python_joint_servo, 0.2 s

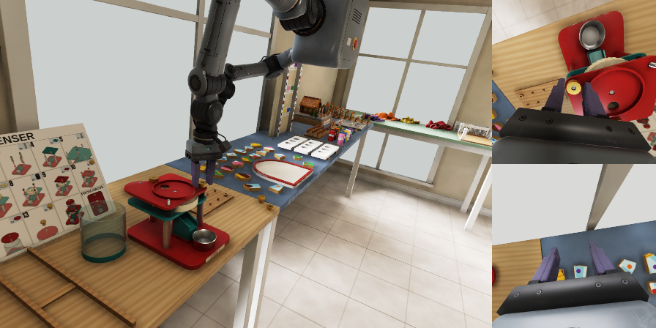R joints 53 -1 -86 74 -61 -67 -38, 486 95 198, 55 -3 -84, 1 -100 4, 57. L joints -13 105 -64 111 -13 -5 71, 119 570 170, -2 0 -100, 45 89 -1, 35. Torso joints 765. Base. Camera -370 1253 550, 43 -83 -35, -86 -50 12
right.servo_j([0.925, -0.026, -1.497, 1.291, -1.063, -1.178, -0.663])
right.gripper.move(0.057)
left.servo_j([-0.232, 1.839, -1.122, 1.935, -0.220, -0.095, 1.243])
left.gripper.move(0.035)
torso.move(0.765)
base.move(0.000, 0.000, 0.000)

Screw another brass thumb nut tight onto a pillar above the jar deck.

left.servo_j([-0.171, 1.832, -1.168, 1.930, -0.234, -0.084, 1.718])
